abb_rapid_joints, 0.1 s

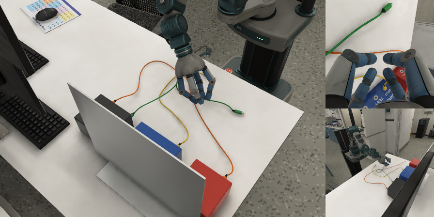R joints 16 -9 27 111 -47 24 -16, 628 129 87, 20 65 -73, 75 38 54, 25, tips 0 -22 158, 22 0 158, 0 22 158, -22 0 157. Torso joints 539. Camera 1213 536 994, -41 -42 -81, -68 73 -4
MoveAbsJ [16.4,-8.6,26.5,111.3,-47.4,24.2,-16.4], vmax, fine, tool0;
g_MoveTo 25.0;
Set_thumb [0.0,-21.5,157.5];
Set_index [22.4,0.0,157.6];
Set_middle [0.0,22.4,157.8];
Set_ring [-22.1,0.0,157.3];
Set_torso [539.1];

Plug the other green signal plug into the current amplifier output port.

MoveAbsJ [14.9,-9.9,29.6,105.2,-50.1,31.9,-17.3], vmax, fine, tool0;
g_MoveTo 25.2;
Set_thumb [0.0,-22.2,157.3];
Set_index [22.3,0.0,157.6];
Set_middle [0.0,22.4,157.1];
Set_ring [-22.3,0.0,157.1];
